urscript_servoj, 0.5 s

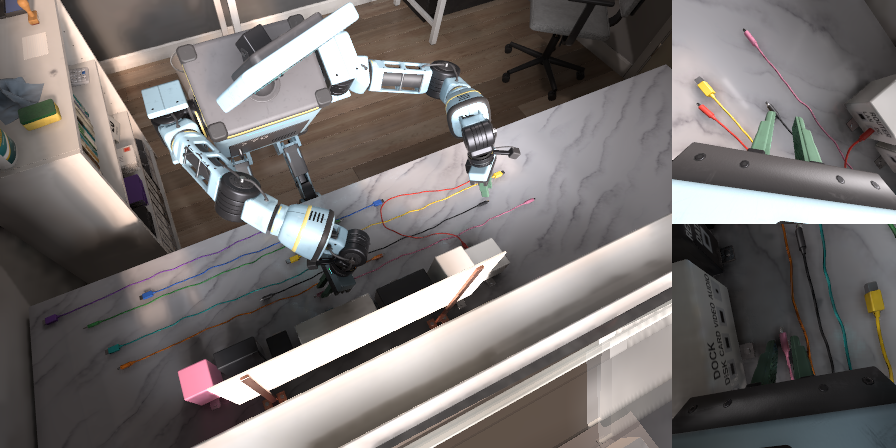R joints 132 -11 -119 45 102 -94 142, 616 -40 31, 0 -43 -90, -100 0 0, 19. L joints 96 73 -50 99 62 -91 60, 555 529 100, 33 26 -91, 64 -77 1, 25. Torso joints 288. Base. Camera 982 -167 1069, -45 21 -87, 42 91 0
servoj([2.3024, -0.1880, -2.0841, 0.7920, 1.7784, -1.6460, 2.4795]) # right
rq_move(210) # right
servoj([1.6753, 1.2695, -0.8793, 1.7305, 1.0807, -1.5837, 1.0424]) # left
rq_move(196) # left
set_torso([0.288])
set_base([0.000, 0.000, 0.0000])

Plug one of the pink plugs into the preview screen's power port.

servoj([2.2647, -0.1952, -2.0912, 0.7734, 1.7549, -1.6232, 2.4817]) # right
servoj([1.6756, 1.2682, -0.8795, 1.7286, 1.0803, -1.5834, 1.0414]) # left
set_base([0.000, 0.000, -0.0002])
